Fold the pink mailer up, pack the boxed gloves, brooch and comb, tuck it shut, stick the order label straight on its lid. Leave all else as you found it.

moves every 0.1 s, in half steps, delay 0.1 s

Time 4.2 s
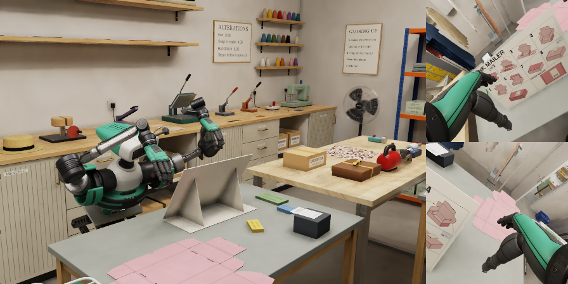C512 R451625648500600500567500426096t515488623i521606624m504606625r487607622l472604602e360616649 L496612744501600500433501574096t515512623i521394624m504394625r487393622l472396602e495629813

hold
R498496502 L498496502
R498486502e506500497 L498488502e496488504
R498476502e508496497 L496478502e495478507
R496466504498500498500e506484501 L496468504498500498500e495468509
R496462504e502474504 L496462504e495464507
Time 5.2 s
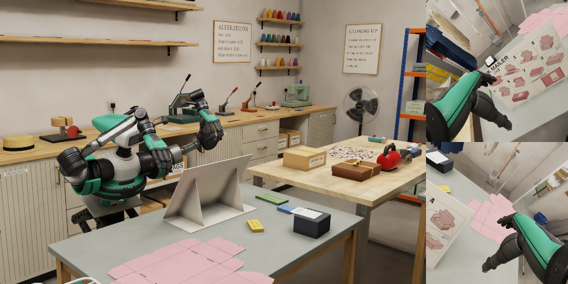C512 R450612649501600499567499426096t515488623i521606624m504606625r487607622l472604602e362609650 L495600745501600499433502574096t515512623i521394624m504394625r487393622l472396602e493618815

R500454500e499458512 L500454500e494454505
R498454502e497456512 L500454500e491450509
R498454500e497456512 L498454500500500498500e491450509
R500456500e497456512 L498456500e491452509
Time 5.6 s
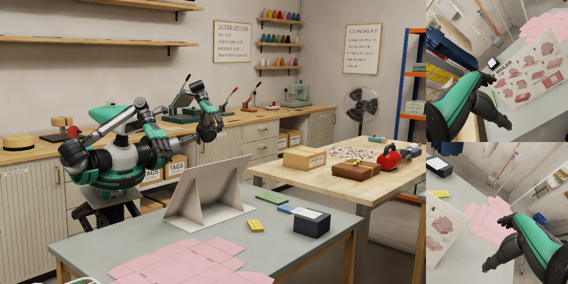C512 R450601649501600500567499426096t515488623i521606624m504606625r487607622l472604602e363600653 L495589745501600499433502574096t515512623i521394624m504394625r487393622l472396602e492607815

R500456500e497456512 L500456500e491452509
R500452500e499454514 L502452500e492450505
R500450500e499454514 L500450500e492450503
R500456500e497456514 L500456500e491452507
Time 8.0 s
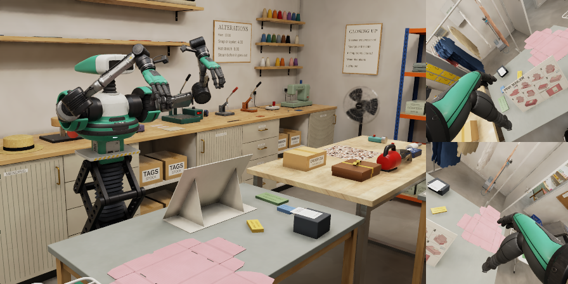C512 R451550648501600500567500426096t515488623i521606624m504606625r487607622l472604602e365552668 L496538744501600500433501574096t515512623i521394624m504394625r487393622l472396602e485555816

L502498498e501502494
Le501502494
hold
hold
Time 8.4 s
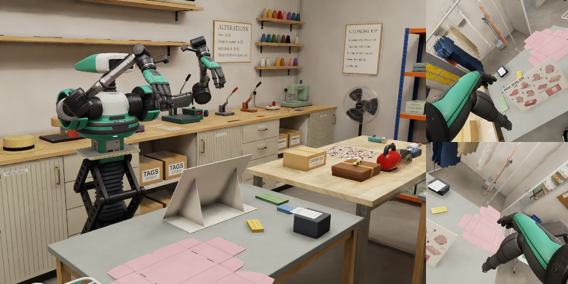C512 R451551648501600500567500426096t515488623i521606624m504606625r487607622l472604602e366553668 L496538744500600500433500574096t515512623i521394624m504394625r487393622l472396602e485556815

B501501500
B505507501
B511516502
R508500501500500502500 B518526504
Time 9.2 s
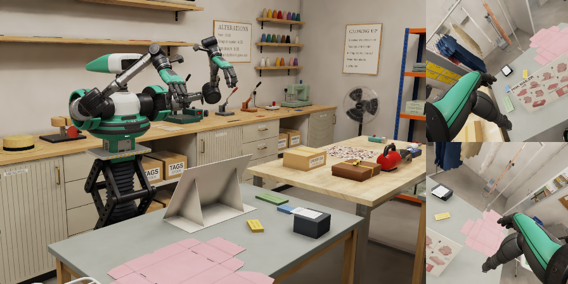C512 R470550652501600500568500427096t515488623i521606624m504606625r487607622l472604602e385553670 L514538748501600500432501573096t515512623i521394624m504394625r487393622l472396602e502556819

B537553507
B537553507
B536551507
B533546507
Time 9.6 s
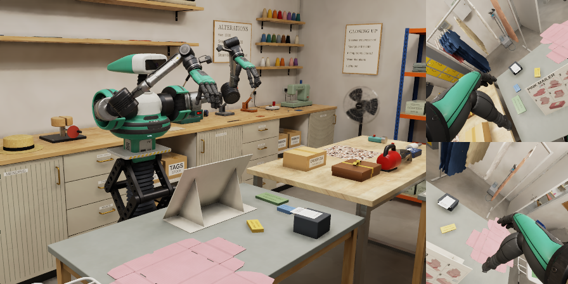C512 R499550657500600500570500428096t515488623i521606624m504606625r487607622l472604602e413553674 L541538754501600500431500572096t515512623i521394624m504394625r487393622l472396602e528556825

B529541506
B524534505
B518525503
R490496499 B511515502
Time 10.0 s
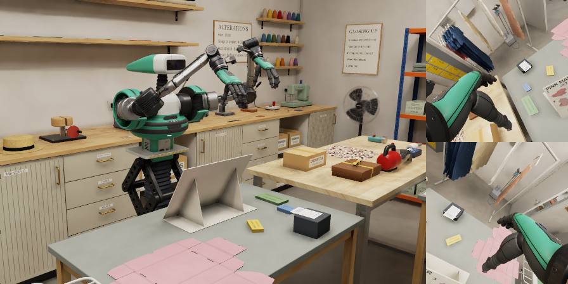C512 R524551662500600500571500430096t515488623i521606624m504606625r487607622l472604602e436552677 L564538760500600500429500571096t515512623i521394624m504394625r487393622l472396602e548556830

hold
hold
hold
hold
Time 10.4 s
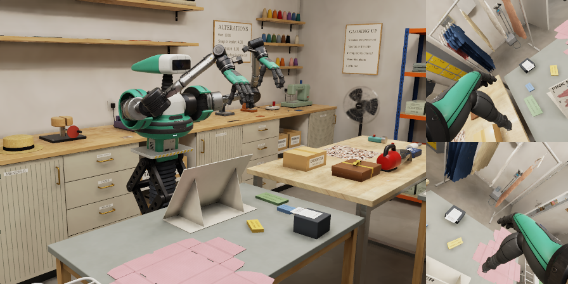C512 R528550663500600500571500430096t515488623i521606624m504606625r487607622l472604602e441552678 L568538761500600500429500570096t515512623i521394624m504394625r487393622l472396602e553556831

hold
hold
hold
hold
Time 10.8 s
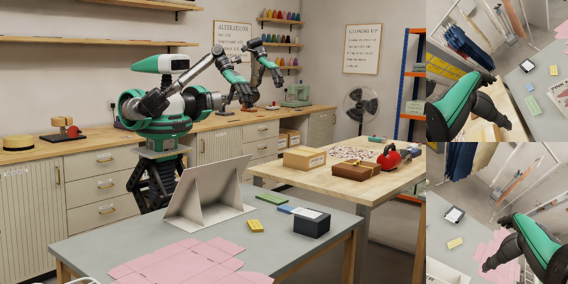C512 R528550663500600500571500430096t515488623i521606624m504606625r487607622l472604602e441553678 L568538761500600500429500570096t515512623i521394624m504394625r487393622l472396602e553555831

hold
hold
hold
hold
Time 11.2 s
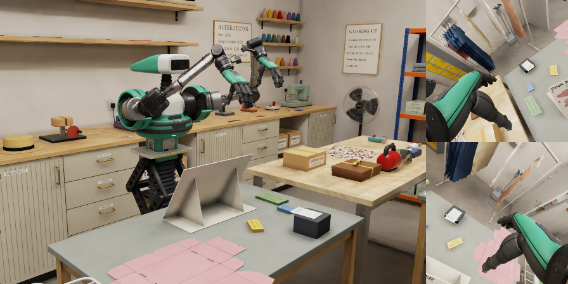C512 R527550663500600500571500430096t515488623i521606624m504606625r487607622l472604602e441552678 L567537761501600500429500570096t515512623i521394624m504394625r487393622l472396602e552555831

Li501500500r500513502l500503502
Li502500500m501500500r501546492l502524507
Li502500500m502500500r502560468l506556494
Lm502500500r502547450l507559464
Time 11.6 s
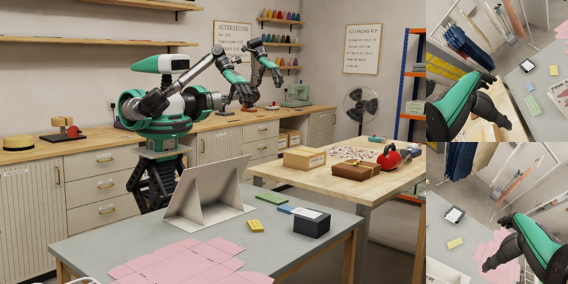C512 R528550663500600500571500430096t515488623i521606624m504606625r487607622l472604602e441552678 L567538761500600500429500570096t515512623i522395624m504394625r488414623l472404606e552555831

Lr502519457l504535454
Ll501507469
Ll500499487
L500500500r500499497
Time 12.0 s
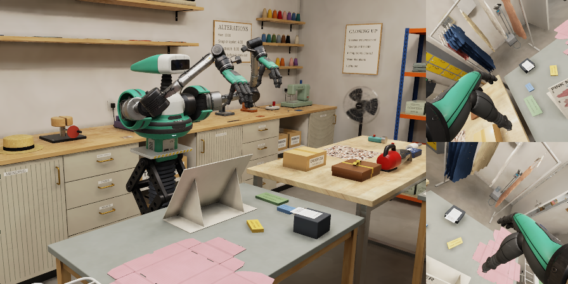C512 R528550663500600500571500430096t515488623i521606624m504606625r487607622l472604602e441552678 L567538761501600500429500570096t515512623i523394624m506394625r490460569l478462565e552555831

R484510499500490500500 L502532498500512498500r500500498e495512533
R462524497500476498500 L506576495500530496500r500500499e490534565
R445532497500468498500 L508604497499542494500
R442532497500466498500 L508610495499544494500
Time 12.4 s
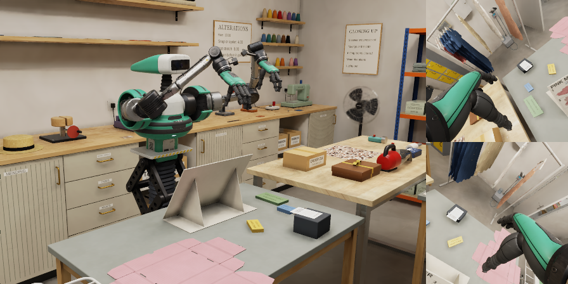C512 R524553663501600500577499436096t515488623i521606624m504606625r487607622l472604602e437556675 L568545760502600500436501577096t515512623i523394624m506394625r490460566l478461560e552559837

R444536497502464498500 L508612495499544494500
R444536497502464498500 L508612495499544494500
R444534497502464500500 L510614495499544494500
R444534497502466500500 L510614495498544496500
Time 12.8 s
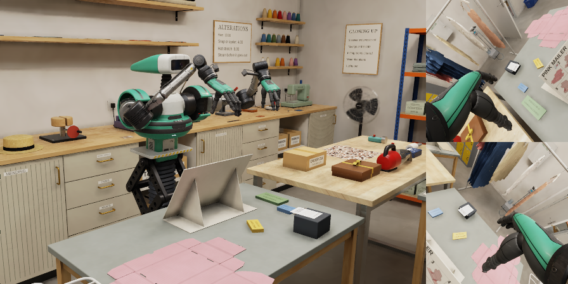C512 R512560662503600500590497457096t515488623i521606624m504606625r487607622l472604602e424566668 L570568759507600499463503593096t515512623i523394624m506394625r490460566l478461560e547567852

R445534497502466498500 L510612497498544496500
R445534497500464498500 L510612497499544494500
R443534495500464498500 L510612495499544492500
R443534495502466498500 L510612495499544494500
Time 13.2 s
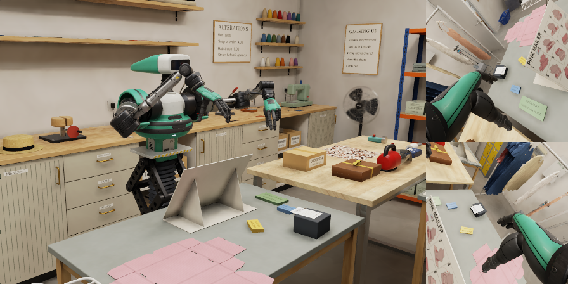C512 R501567662504600500598496481096t515488623i521606624m504606625r487607622l472604602e411574666 L572591758510599496495504600096t515512623i523394624m506394625r490460566l478461560e542570859

R443534495502466500500 L510612495499542494500
R445536497502466500500 L510610495499544494500
R445536497502466498500 L510610495499544494500
R445534497502464498500 L510610495499544494500
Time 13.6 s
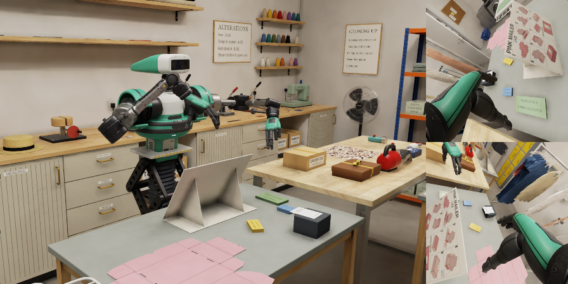C512 R489575661505600502600494506096t515488623i521606624m504606625r487607622l472604602e398580667 L575615756512599493527504596096t515512623i523394624m506394625r490460566l478461560e543574858

R443534495500464500500 L508612495499544492500
R443534495500466500500 L508612495499544492500
R445534497502466498500 L510610497499542492500e514540457
R445534497502466498500 L510608497499540494500
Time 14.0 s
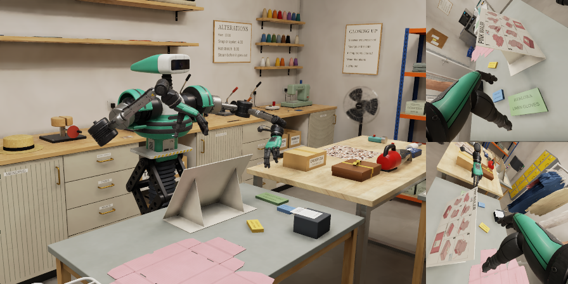C512 R477582660507600503595493531096t515488623i521606624m504606625r487607622l472604602e387583669 L577638755514598488556503583096t515512623i523394624m506394625r490460566l478461560e546582851

R445534495500466500500 L508608497501530494500
R445534495500466500500 L502610498502520496500
R460524498500474500500 L500578500500510498500
R482510500 L500534502500504498500
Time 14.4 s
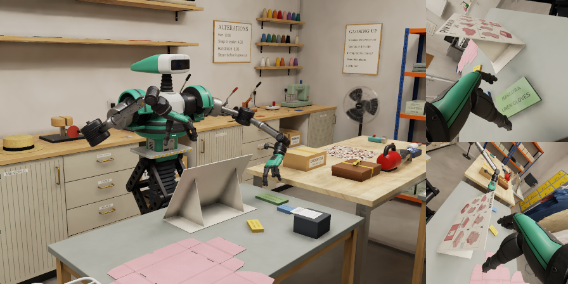C512 R466589659507600504584491554096t515488623i521606624m504606625r487607622l472604602e379584672 L578661754514598485573500568096t515512623i523394624m506394625r490460566l478461560e547592842

hold
hold
R500500500
hold
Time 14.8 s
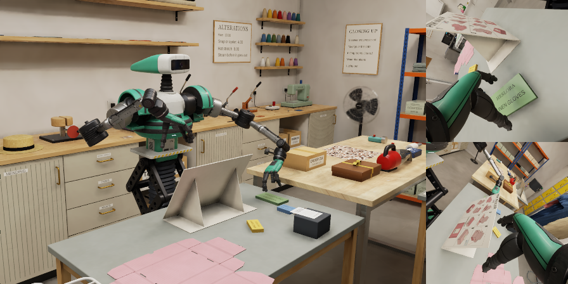C512 R464590659507600505581492558096t515488623i521606624m504606625r487607622l472604602e378584672 L578666754514598485574500567096t515512623i523394624m506394625r490460566l478461560e547594840

L500498498
hold
hold
hold
L497520492
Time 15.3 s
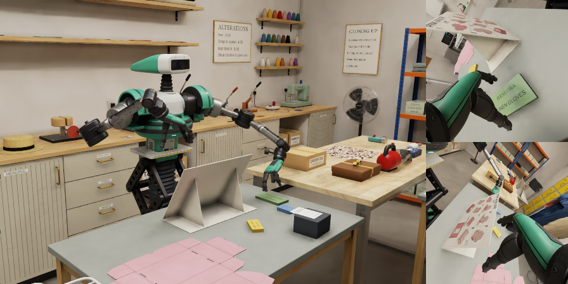C512 R464590659507600505581492558096t515488623i521606624m504606625r487607622l472604602e378585672 L578665754514598485574500567096t515512623i523394624m506394625r490460566l478461560e547594840

L497542484500502500500
L497550484
L497542488
L498536496
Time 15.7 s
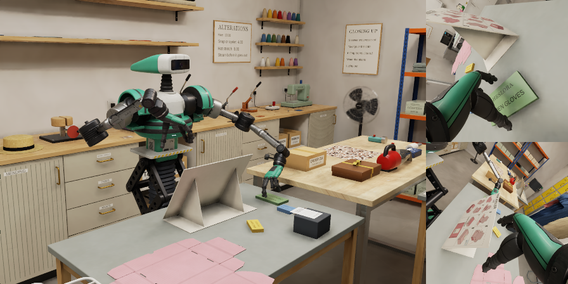C512 R464591659507600505581492558096t515488623i521606624m504606625r487607622l472604602e378585672 L578673751514598485575500567096t515512623i523394624m506394625r490460566l478461560e547597836

L498532500
L500518502
hold
hold
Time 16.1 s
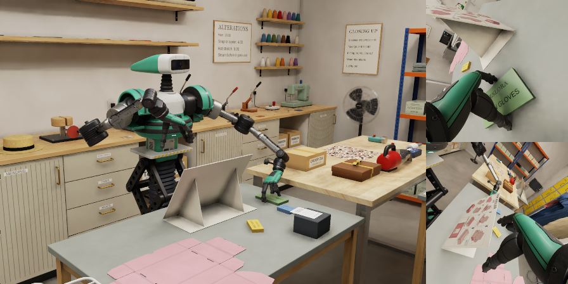C512 R464590659507600505581492558096t515488623i521606624m504606625r487607622l472604602e378585672 L578679751514598484575500567096t515512623i523394624m506394625r490460566l478461560e546601834

hold
L500500500t500495501i500508501m500505500
L500502500
Lt500496501i500507500m500505500
L500502500t500494500i501505500m500505500
L500504500t500494500i501506500m500505500
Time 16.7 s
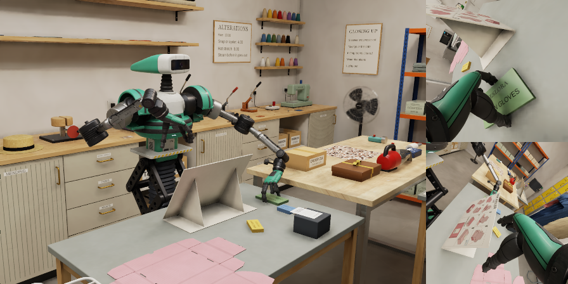C512 R464590659507600505581492558096t515488623i521606624m504606625r487607622l472604602e378585672 L578679750514598484575500567092t515507624i523402625m506399625r490460566l478461560e546601834

Lt500495500i500507501m500505500
Lt500494500i500508501m500505500
Lt500499500m500505500
Lt500496501i500504501m500501500
Lt500489501i500507501m500504500r500499498l501499498
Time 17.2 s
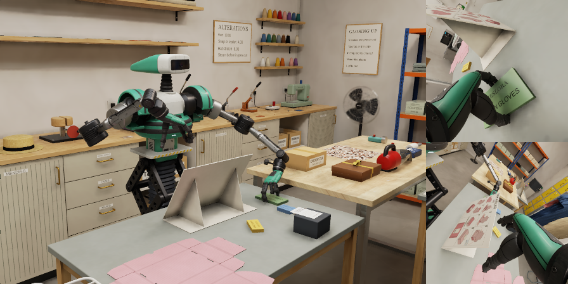C512 R464590659507600505581492558096t515488623i521606624m504606625r487607622l472604602e378585672 L577679750513598484575501567082t515502624i524405625m506405625r490460566l478461560e546601834

Lt500482501i500509501m500506500r500500497l501500497
Lt500482501i500511501m500508500r500500497l501500497
Li500512501m500509500r500500497l501500497
Lr500500497
Lr500500497l500500498
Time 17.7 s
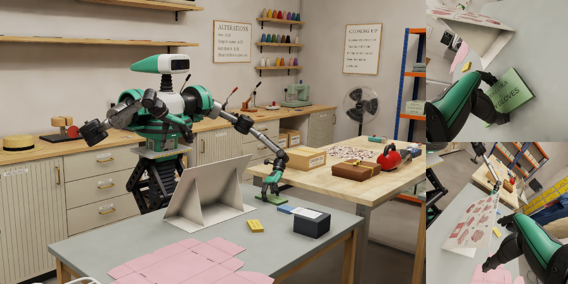C512 R464590659507600505581492558096t515488623i521606624m504606625r487607622l472604602e378585672 L577679750513598484575501567079t515499625i524404625m506405625r490460563l479461557e546601834

Lr500500497l500500498
hold
L502500502r500499497l500499498
L502478502e507482507
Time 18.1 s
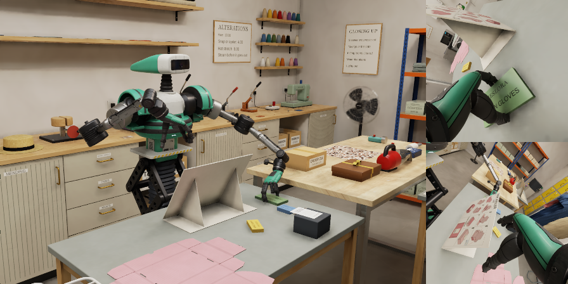C512 R464590659507600505581492558096t515488623i521606624m504606625r487607622l472604602e378585672 L577679750513598484574501567079t515499625i524405625m506405625r490460559l479461554e546601834

L502456496
L504448474i499510501r500499499l500499499
L506460453500498500500
L508474431
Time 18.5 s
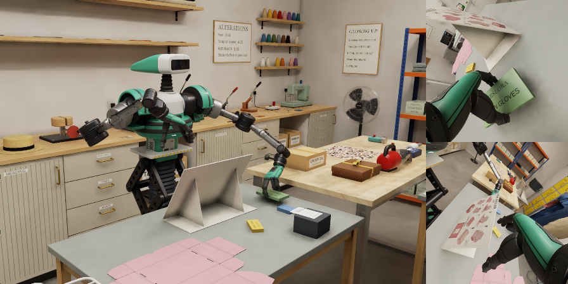C512 R464590660507600505581492558096t515488623i521606624m504606625r487607622l472604602e378584672 L578671747514598484575500567079t515500625i524406625m506405625r490459557l478459552e547597834

L509484421500498500500r499499499l500499499
L506488413500496500500
L504488415
L492492416500496498500
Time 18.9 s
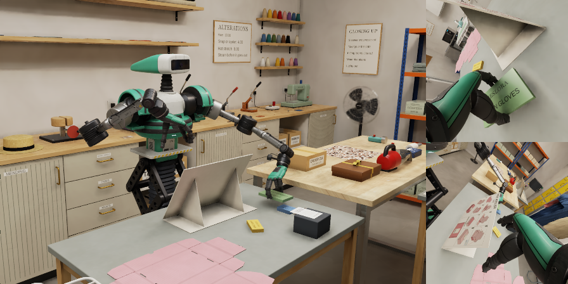C512 R464591659507600505581492558096t515488623i521606624m504606625r487607622l472604602e378584672 L580668731513598485573501568079t515500625i524406625m506405625r490458556l478458551e548599821

L481498419
L471504420500496498500e492500438
L465504421
L465506423
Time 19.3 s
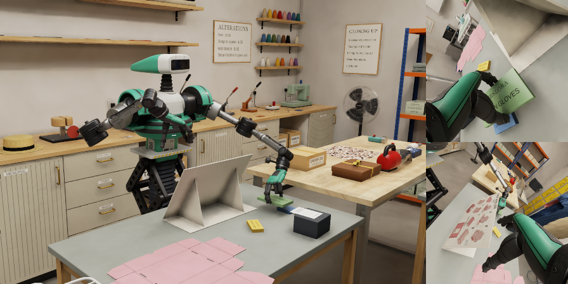C512 R464590659507600505581492558096t515488623i521606624m504606625r487607622l472604602e378584672 L575668714514598486571500570079t515500625i524406625m506405625r490458556l478458551e547600806

L465508429498498498500
L473516446498496498500
L481520464
L488528481
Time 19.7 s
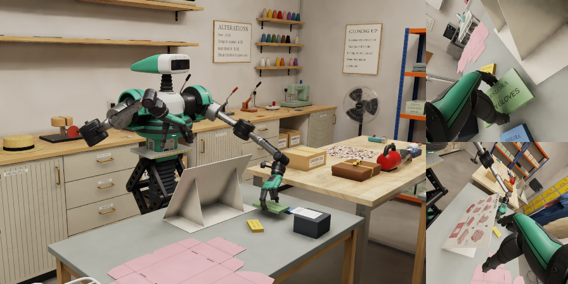C512 R464591659507600505581492558096t515488623i521606624m504606625r487607622l472604602e378585672 L569671700515598486570500571079t515500625i524406625m506405625r490458556l478458551e543601794

L493530491
L496534496
L496530496
L496520498
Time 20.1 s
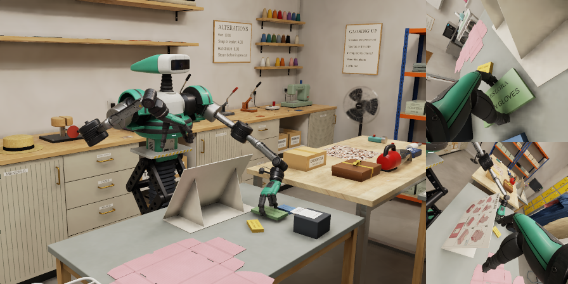C512 R464590659507600505581492558096t515488623i521606624m504606625r487607622l472604602e378585672 L567677698515598485570500572079t515500625i524406625m506405625r490458556l478458551e540603789

hold
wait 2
Lt501487501i500507501m500506500r500499500
L500500500t500496500i500503500m500502500
Lt500501500i500499500m500499500r500501500
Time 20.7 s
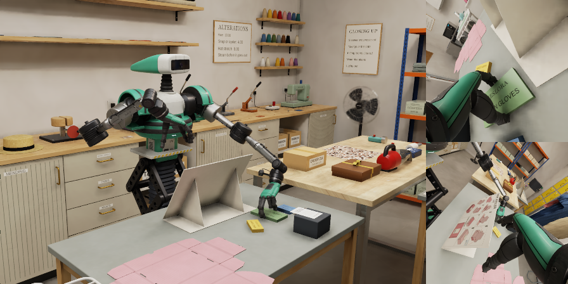C512 R464590659507600505581492558096t515488623i521606624m504606625r487607622l472604602e378585672 L567679698515598485570501572080t515500625i523405625m506405625r490457556l478458551e538604787

L500498500t500501500m500499500r500501500
L500496500t500501500i500498500m500498500
L500494500t500501500i500498500m500497500
L502482498502500500500t500505500i500494500m500495500r500500501l500501501
L502468500t500508499m500493500r500502503
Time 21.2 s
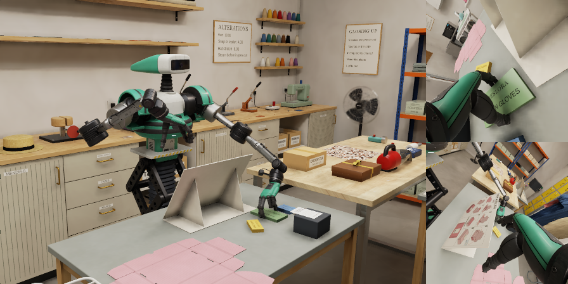C512 R464591659507600505581492558096t515488623i521606624m504606625r487607622l472604602e378585672 L567678698515598485570500572085t515503624i523403625m506403625r490458556l478458551e539604788

L500450500t500506499i500498500r500501506l501502505
L500442502i500498500l501501503e526476526
Re496494500 L500458500r500500503l501501505
L500482500r500500502l500501504
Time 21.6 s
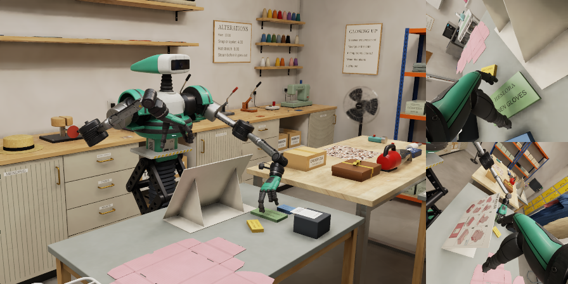C512 R464590659507600505581492558096t515488623i521606624m504606625r487607622l472604602e378585672 L567669698515598486570499571096t515510624i524397625m506396626r490460562l478460555e542601791

Lr500500502
Lr500500502
L500494502t500494501i500503501m500502500r500500503l501500501
L511460511t500488501i500508501m500508500r500500502
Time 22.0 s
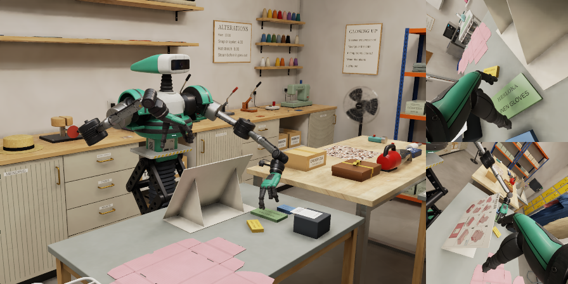C512 R464590659507600505581491558096t515488623i521606624m504606625r487607622l472604602e377584672 L567667698515598486570499572096t515510623i524396625m506396625r490460564l478461559e543600792

L522422522t500486501i500511500m500512500
L529400530t500489500i500509499m500512500
L527400532t500490500i500509499m500512500
L525400530500498502500t500489500i500511500m500512500
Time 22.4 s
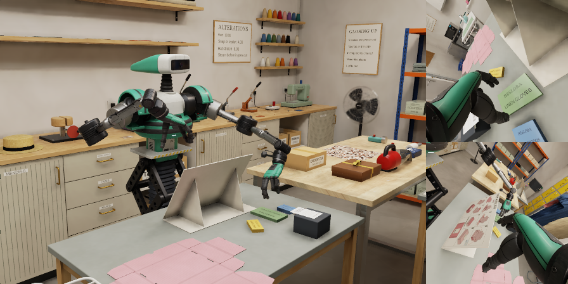C512 R464590659507600505581492558096t515488623i521606624m504606625r487607622l472604602e377584672 L571654702516598486570499572073t515496625i523408625m506408625r490460566l479461559e547595798

L520400526502494502500t500495500i500512500m500511500e521456530
L508400521504484504500t500497500i500505500m500505500e519452532
L495398514506470503500t500498500i500504500m500503500
L481396510509458505500t500497500
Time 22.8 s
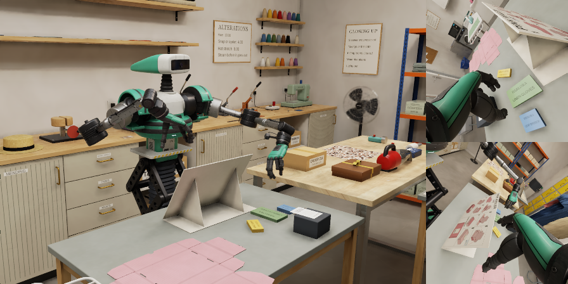C512 R464590659507600505581492558096t515488623i521606624m504606625r487607622l472604602e377584672 L575633708515598488566499575051t515487625i523420625m506421626r490460566l479461559e552586806

L472396507511452507500t500499500i500501500m500502500
L468396507513450507500t500494499i500504500m500504499r500500499l500500499
L468402503513448507500t500499500i501500500m500500499r500500501l500500501
L459420494513444509500m500499500r500500501l500500501e503452492
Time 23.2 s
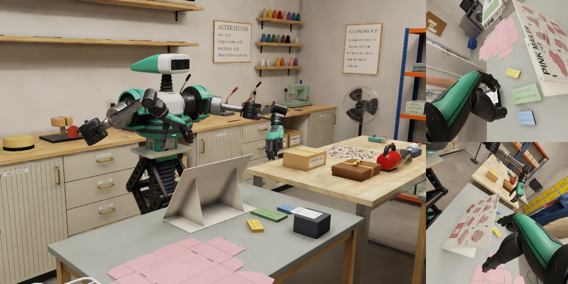C512 R464590659507600505581492558096t515488623i521606624m504606625r487607622l472604602e377584672 L570611710514599500538495592046t515484625i523423625m506423625r490460566l479461559e554577811

L446444483515442509500i500498500e500454474
L433470468517440510500
L422490457517438512500r500500499l500500499
L417502451517436512500
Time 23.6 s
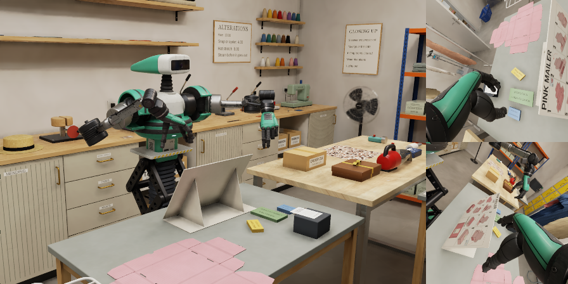C512 R464590659507600505581492558096t515488623i521606624m504606625r487607622l472604602e378584672 L559599708505599514499486599047t515484625i524422625m506422625r490460567l479461560e554568806

L419504453519436510500
L419502453519436510500
L420504457517438510500e465480421
L431512468513448509500e468484437
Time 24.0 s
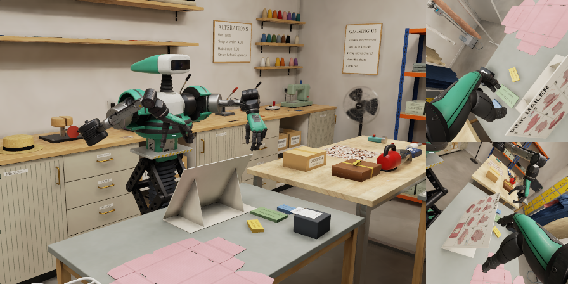C512 R464590659507600505581492558096t515488623i521606624m504606625r487607622l472604602e378584672 L541599698487596526457471586047t515484625i524422625m506422625r490460566l478461559e549565790

L444524485511462507500
L458540506507480505500
L472548519
L487532515
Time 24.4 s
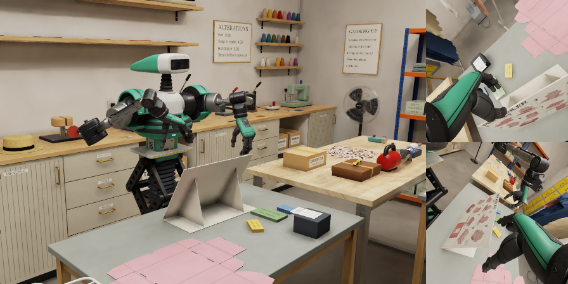C512 R464591659507600505581492558096t515488623i521606624m504606625r487607622l472604602e377583672 L528604695474593528437462567047t515484625i524422625m506422625r490460566l478461559e545564781

hold
hold
hold
L472502474t500494500i500505500m500505500
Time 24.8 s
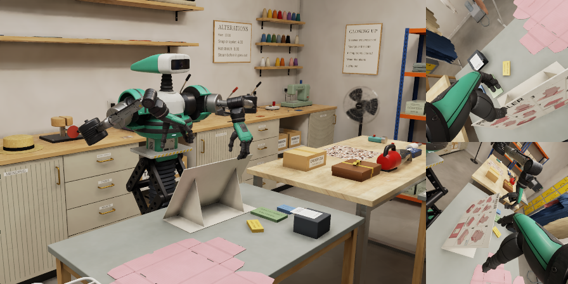C512 R464590659507600505581492558096t515488623i521606624m504606625r487607622l472604602e377584672 L527608697474592528437462567047t515484625i524422625m506422625r490460566l478461559e546566782

L445508453
L425526451t500494500i500505500m500505500
L425544469t500495500i500505500m500505500
L441556495t500495500i500505500m500505500e488518483
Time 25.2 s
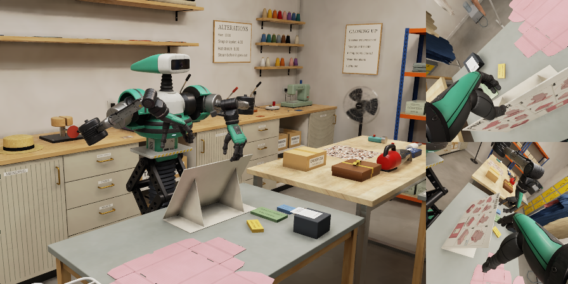C512 R464590659507600505581492558096t515488623i521606624m504606625r487607622l472604602e377584672 L517611689473592528437461567036t515479625i524427625m506427625r490460566l478461559e540567774

L463556517t500495500i500505500m500505500
L482544522t500495500i500505500m500505500
L491526515t500494500i500505500m500505500
L495512507t500495500i500505500m500505500
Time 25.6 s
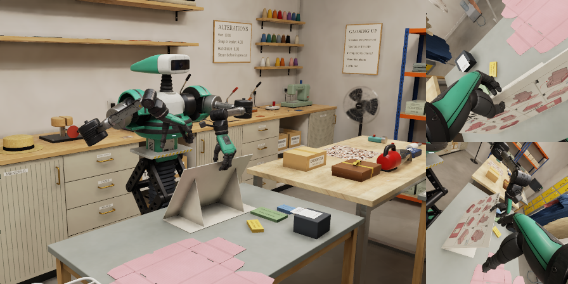C512 R464590659507600505581492558096t515488623i521606624m504606625r487607622l472604602e377584672 L508622690474592528437462567024t515473625i524433625m506434625r490460566l478461559e540571773

Lt500494500i500505500m500505500
Lt500494500i500505500m500505500
L500500500t500494500i500505500m500505500
Lt500499499i500505500m500505500
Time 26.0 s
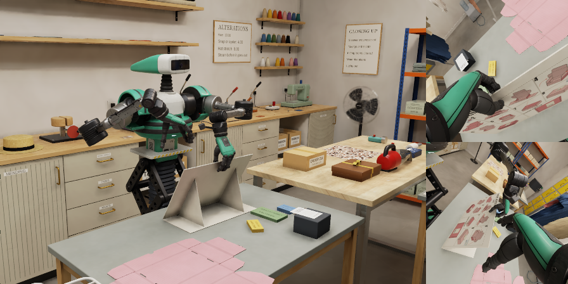C512 R464590659507600505581492558096t515488623i521606624m504606625r487607622l472604602e377584672 L508623691474592528437462567011t515466625i524440626m506440625r490460566l478461559e540572773

Li500506500m500505500
Li500506500m500505500
Lt500496499i500501499m500501499
Lt501487496i499504497m500503497r500500499l501500499
